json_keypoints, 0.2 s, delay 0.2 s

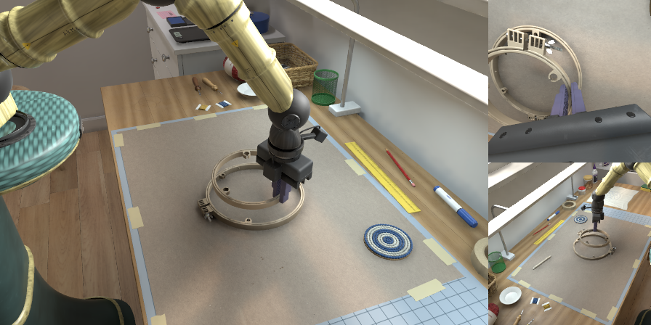R 580 -164 822, 4 12 -99, 42 -90 -10, 8. Camera 270 -787 1394, 28 77 -58, 94 -34 0
{"arm": {"points": [575.5, -178.6, 940.9, 574.0, -151.0, 823.3, 585.8, -176.6, 820.5]}}

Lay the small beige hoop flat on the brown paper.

{"arm": {"points": [574.2, -255.7, 941.5, 569.7, -238.9, 822.3, 582.6, -254.6, 821.4]}}
